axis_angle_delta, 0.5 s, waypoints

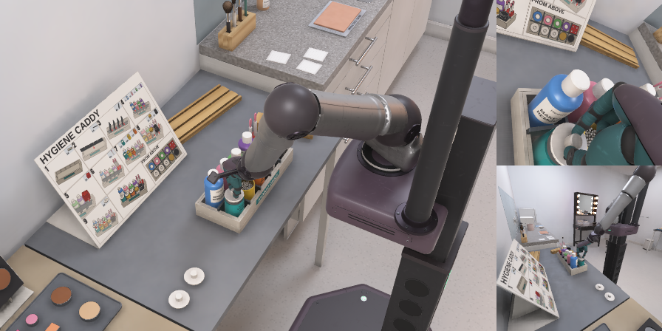R 422 95 120, 1 -1 -100, 79 -61 2, 5, tips 15 33 124, 16 60 126, 7 44 63, -10 43 56, -22 41 51. Base. Camera -170 1067 1357, 35 -61 -71, -87 -49 0

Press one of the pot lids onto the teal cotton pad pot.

position: 0.1 0.0 -1.1; rotation: 0.97 -0.23 -0.01 0.6; gripper: 0.0; thumb: 0.1 1.3 -0.4; index: 0.2 -1.3 -0.4; middle: 0.0 0.0 0.0; ring: 0.0 0.0 0.0; little: 0.1 0.0 0.1
base: 0.0 0.0 0.0
